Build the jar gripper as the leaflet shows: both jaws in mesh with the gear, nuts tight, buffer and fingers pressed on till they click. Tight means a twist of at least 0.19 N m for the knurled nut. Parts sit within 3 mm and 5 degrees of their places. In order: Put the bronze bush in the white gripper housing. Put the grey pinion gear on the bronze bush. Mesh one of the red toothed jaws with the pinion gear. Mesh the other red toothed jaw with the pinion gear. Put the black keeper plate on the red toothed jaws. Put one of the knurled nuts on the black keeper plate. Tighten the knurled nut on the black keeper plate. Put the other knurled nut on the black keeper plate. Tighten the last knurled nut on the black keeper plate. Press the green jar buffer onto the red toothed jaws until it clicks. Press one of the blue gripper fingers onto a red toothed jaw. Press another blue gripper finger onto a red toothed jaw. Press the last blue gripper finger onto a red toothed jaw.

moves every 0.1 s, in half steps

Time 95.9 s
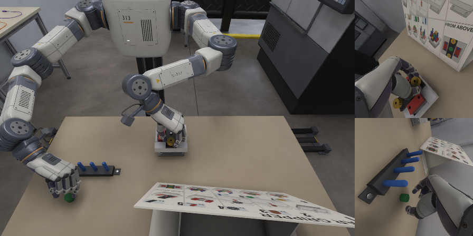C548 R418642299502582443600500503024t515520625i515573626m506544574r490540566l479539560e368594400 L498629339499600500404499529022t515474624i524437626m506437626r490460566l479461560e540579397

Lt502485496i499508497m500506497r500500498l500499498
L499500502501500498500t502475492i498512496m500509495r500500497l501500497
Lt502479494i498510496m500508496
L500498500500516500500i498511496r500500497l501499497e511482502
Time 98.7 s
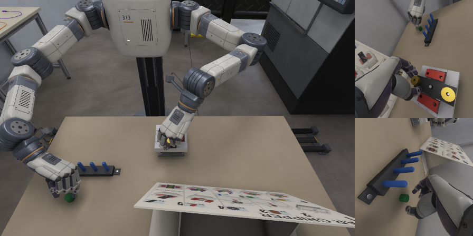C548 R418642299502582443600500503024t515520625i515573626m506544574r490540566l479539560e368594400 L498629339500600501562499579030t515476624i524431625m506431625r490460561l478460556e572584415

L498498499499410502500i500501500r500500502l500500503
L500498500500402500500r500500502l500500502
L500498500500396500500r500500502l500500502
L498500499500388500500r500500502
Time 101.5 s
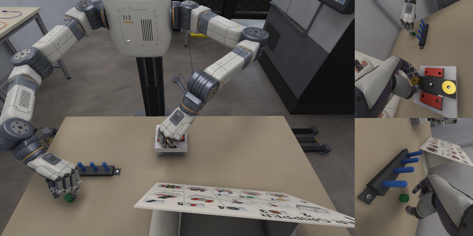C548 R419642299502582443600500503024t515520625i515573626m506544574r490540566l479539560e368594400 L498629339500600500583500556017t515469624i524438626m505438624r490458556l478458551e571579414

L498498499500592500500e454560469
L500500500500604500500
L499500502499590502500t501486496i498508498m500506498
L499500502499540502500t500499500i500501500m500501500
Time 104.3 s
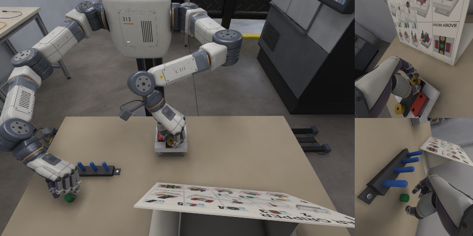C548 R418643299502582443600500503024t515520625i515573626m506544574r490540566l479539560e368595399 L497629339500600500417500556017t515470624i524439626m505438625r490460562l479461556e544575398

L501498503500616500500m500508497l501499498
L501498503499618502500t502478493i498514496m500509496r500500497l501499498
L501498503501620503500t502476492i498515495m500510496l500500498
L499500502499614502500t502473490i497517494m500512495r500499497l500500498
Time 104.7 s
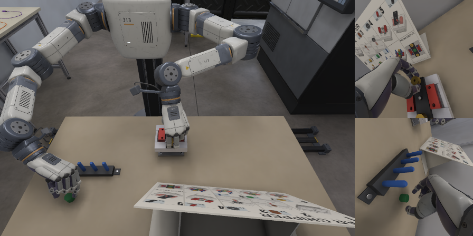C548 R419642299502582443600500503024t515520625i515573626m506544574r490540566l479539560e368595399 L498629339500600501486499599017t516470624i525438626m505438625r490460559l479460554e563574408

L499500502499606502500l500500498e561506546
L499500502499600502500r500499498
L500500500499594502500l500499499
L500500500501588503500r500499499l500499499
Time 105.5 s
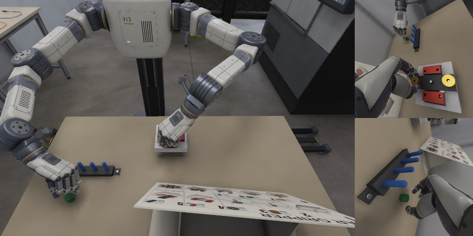C548 R418642299502582443600500503024t515520625i515573626m506544574r490540566l479539560e368595399 L498629339500600501588500548017t515470624i524439626m506438625r490458557l478459551e570582413

L500500500500604500500
L499500502499586502500t501486496i499508498m500506498
L499498502500536500500t499500500i500501500m500501500r501500500
L499500502498476499500t500502500i500498500m500498500
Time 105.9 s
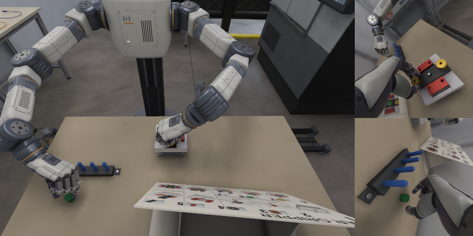C548 R418643299502582443600500503024t515520625i515573626m506544574r490540566l479539560e368594400 L497629339499600501600501500019t515472625i524438626m505438625r490458556l478458551e560588406

L502500501499428497500t500503500i500495500m500495500
L502500501501404498500t500505499i500490499m500492499r500501502l500501501
L500500500500402500500i499491499m500493500r500503503l501503503
L498500499497406501500t500502500i499496499m501497500r499501506l500502505
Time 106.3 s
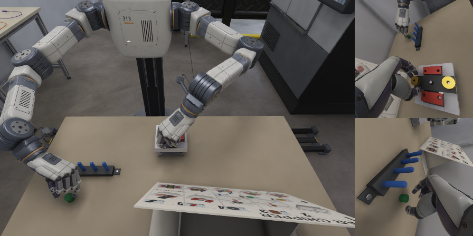C548 R419642299502582443600500503024t515520625i515573626m506544574r490540566l479539560e368594399 L498629339500600501581499559033t515477624i524429625m506430625r491460559l479461553e570587413

L498500499499408502500t500499500r499501504l500501503
L499498502499410502500i500502500m501501500r500501503l500500502
L499498502500408500500m500501500r500500502l500500502
L500500500500400500500r500500502
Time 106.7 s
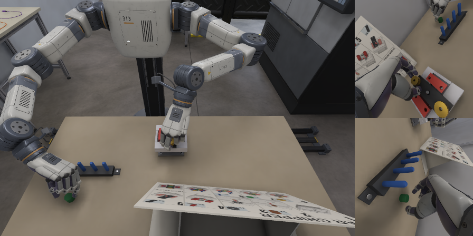C548 R419642299502582443600500503024t515520625i515573626m506544574r490540566l479539560e368594400 L498629340500600500529500596030t515476624i524430625m506430625r490460563l478461557e571584415

L499502497500392500500r500500502
L499500497501388498500r500500502l501500502
L498500499501384498500
L498500499501384498500e409500446
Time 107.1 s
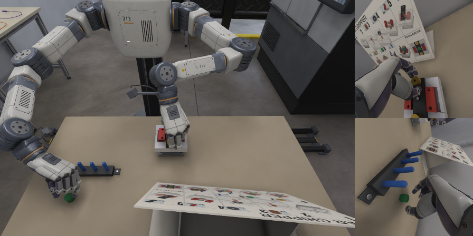C548 R418642299502582443600500503024t515520625i515573626m506544574r490540566l479539560e368594399 L497629339499600500452500588030t515476624i524431625m506431625r490460565l479461559e560585406

L499502502501384498500t500496500i500504500m500505500r500499501l500500501e404494449
L499502502504384498500e405464455
L499500502504398498500i500504500m500505500e413450465
L500496500502438497500t500497500i500504500m500505500
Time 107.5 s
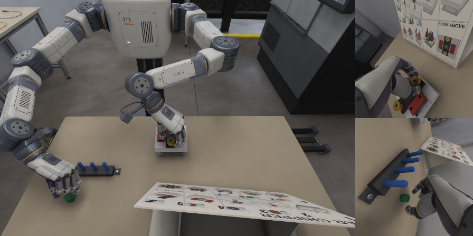C548 R418642299502582443600500503024t515520625i515573626m506544574r490540566l479539560e368595400 L497629339499600500406499533023t515472624i524435625m506435626r490459566l479461559e542580397

L500496500501476498500t500502500i500504500m500502500
L502504504i500502500m500501499
Lt501493498i499503499m500504498r500500499
Lt502481495i499508497m499509496r500500497l500500498
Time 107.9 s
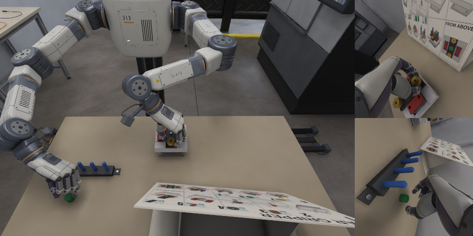C548 R419642299502582443600500503024t515520625i515573626m506544574r490540566l479539560e368594399 L498629339500600500404500529021t515472624i524436625m506437625r490459566l479461559e539578396

Re498500499 L498500499500534500500t503472490i498513495m499513494l501500497e526470508
L500500500500578500500m499513494r500500497e560458522
L500500500499608502500t503475491i498514495r500500497l501499497
L500500500502618501500m500513495r500500497
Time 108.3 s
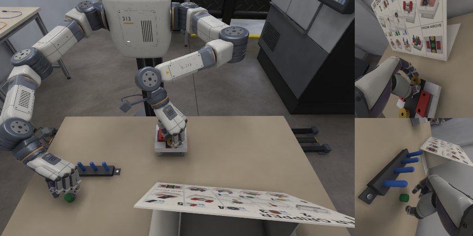C548 R418642299502582443600500503024t515520625i515573626m506544574r490540566l479539560e368594399 L497629339500600500434500575017t515470623i524437625m505438624r490460562l479460556e550573400

L500500500500618500500r500500497l500500498
L500500500499618502500r500500497l500500498
L499500502499612502500
Re500498500 L499500502499608502500r500499497l500499498e557508544
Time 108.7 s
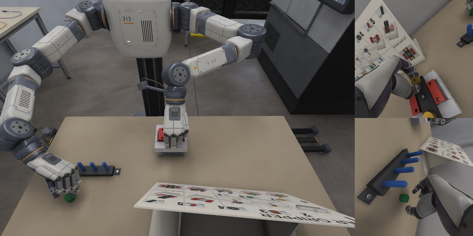C548 R419642299502582443600500503024t515520625i515573626m506544574r490540566l479539560e368594399 L498629339501600500509500600017t515469624i524437625m506438625r490460559l479460553e567575410

L499500502501598503500
L499500502501590503500
L497500501501586503500r499499499l500499499
L497500501501586503500
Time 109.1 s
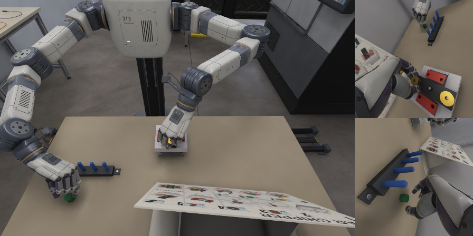C548 R419642299502582443600500503024t515520625i515573626m506544574r490540566l479539560e368594399 L498629339500600500567499575017t515470624i524437625m506438625r490458557l478459552e572577415

L497500501501584503500
L497500501499586502500r500499499l500499499e471546478
L497500501500594500500e449560465
L499500502500606500500t503477492i498511496m500512495
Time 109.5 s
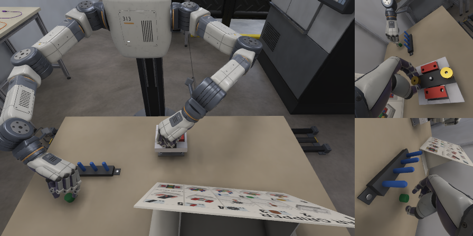C548 R419642299502582443600500503024t515520625i515573626m506544574r490540566l479539560e368594399 L498629339500600500595500530017t515470624i524438625m506438625r490458556l478458551e567586411

L499500502500576500500t501490497i499505499m500505498
L499500502500524500500t500501500i500499500m500499500r500501501l500501501
L499500502501464498500t500502500i500497500m500497500
L502500501501422498500t500503500i500495500m500495500
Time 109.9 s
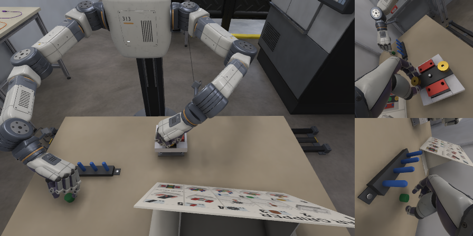C548 R418642299502582443600500503024t515520625i515573626m506544574r490540566l479539560e368594399 L497629339500600501599500515022t514473624i524436625m506436625r490458557l478459552e562588408

L502500501500402500500
L500500500500402500500i500498500
L497500501499408502500i500499500m500498500r500500503l501501502
L497500501498412499500i500499500r500501504l501501503
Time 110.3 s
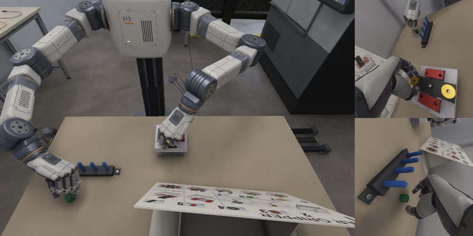C548 R418642299502582443600500503024t515520625i515573626m506544574r490540566l479539560e368594399 L497629339500600501568500573027t514475624i524433625m506432625r490459558l478459553e571585415

L500500500500412500500r500501503
L501498498500408500500i500499500m501499500r500501505l501502503
L500500500500400500500l501502503
L498498499500392500500r500500504l501502503
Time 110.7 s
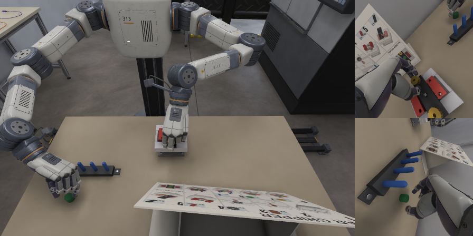C548 R419642299502582443600500503024t515520625i515573626m506544574r490540566l479539560e368594399 L498629340499600501508499600028t514475624i524432625m507431625r490460563l479462557e570584413

L498500499500388500500r500500502l500500502
L499500497501386498500r500500502
L501500498501384498500l500499501
L500500500502384497500t501496500i500503500m500504500l500499501e406490451
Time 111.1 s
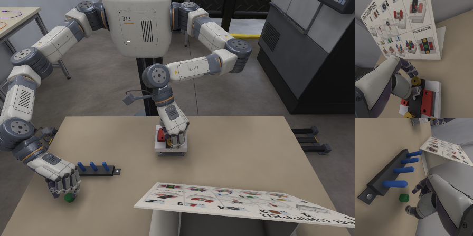C548 R418642299502582443600500503024t515520625i515573626m506544574r490540566l479539560e368594399 L498629339498600500434499575029t514475624i524432625m507431625r490460566l479461559e555585403

L498502503504384498500e399462453
Re501504503 L499498502502402497500i500503500m500504500l500500501e414448466
L499498502501444498500t500502500i500503500m500504500
L502500501501480498500i500503500m499500500
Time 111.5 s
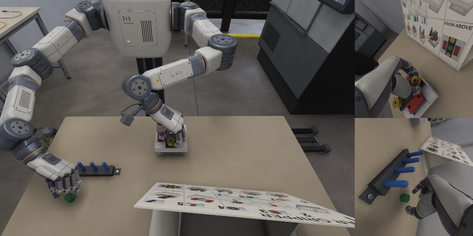C548 R418643299502582443600500503024t515520625i515573626m506544574r490540566l479539560e368595400 L497629339500600500404500529023t515473624i524435625m507435625r490460566l479461560e540578397

Lt500499500i499500500m500501500
Lt501487497i499504499m499505498r500500498l500500499
Lt502477493i498508497m500510496r500500497l501500497
L499500502500502500500t502477493i499510497m499510496e503492499
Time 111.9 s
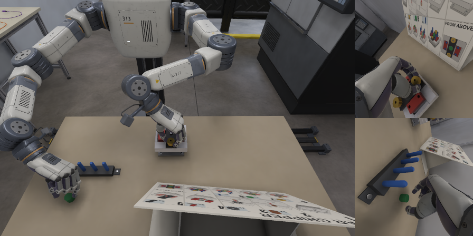C548 R418642299502582443600500503024t515520625i515573626m506544574r490540566l479539560e368595400 L497629339500600500404500529018t515469623i524436625m506437625r490460564l479461558e539578396

L500500500500538500500t502478493i498511497m500511496r500500497l501499497e529468510
L501500498500582500500i498512496m499512495r500500497l501500497
L502500501502610501500t503477491i498512496m500513495e592476538
L502500501502616501500t503475491i498513496r500500497l500500498
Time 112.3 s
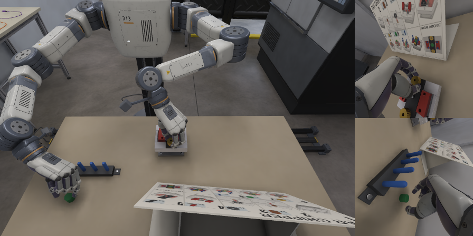C548 R419642299502582443600500503024t515520625i515573626m506544574r490540566l479539560e368594400 L498629339500600501435499576017t516469624i523437625m506438625r490460561l480461555e550573400

L500500500499618502500t502475490l500500498
L500500500499620502500r500499497
L499500502499614502500l500499498
L497500501499604502500
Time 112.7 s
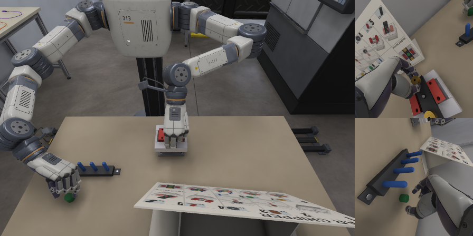C548 R419642299502582443600500503024t515520625i515573626m506544574r490540566l479539560e368594400 L498629339500600501511499599017t516469624i523436625m506437625r491459558l479460552e567574411

Re500502500 L497502501499598502500e538506530
L497500501501592503500r499499499l500499499
L497500501501586503500
L497500501499584502500
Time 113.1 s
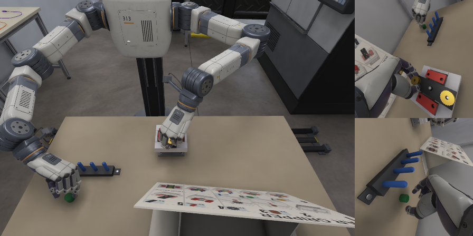C548 R419642299502582443600500503024t515520625i515573626m506544574r490540566l479539560e368595400 L498629339500600501567500574017t515469624i523437625m506438625r490459557l478459551e572576415

L497500501500584500500t501475490r500498499l500499499
L497500501500586500500e468552476
L497500501500596500500e447564464
L499502502500606500500t501478492i499511496m500510495
